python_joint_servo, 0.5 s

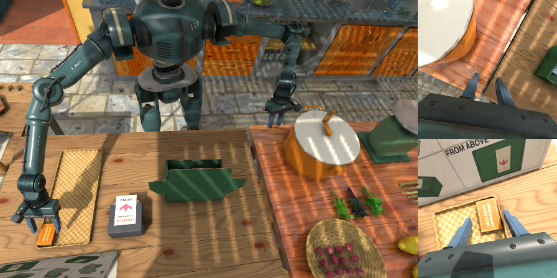R joints 66 59 -107 40 116 -29 -7, 529 -638 49, 44 -16 -88, -33 -94 1, 70. L joints 84 72 -92 111 76 -72 42, 458 341 210, 25 0 -97, 0 -100 0, 36. Torso joints 488. Base. Camera 934 -288 1023, -49 31 -81, 38 92 12
right.servo_j([1.160, 1.033, -1.863, 0.704, 2.024, -0.512, -0.127])
right.gripper.move(0.070)
left.servo_j([1.458, 1.252, -1.608, 1.941, 1.319, -1.258, 0.734])
left.gripper.move(0.036)
torso.move(0.488)
base.move(0.000, 0.000, 0.000)

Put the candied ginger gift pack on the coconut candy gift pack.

right.servo_j([1.113, 0.946, -1.836, 0.612, 2.038, -0.502, -0.134])
left.servo_j([1.457, 1.251, -1.608, 1.939, 1.319, -1.257, 0.733])
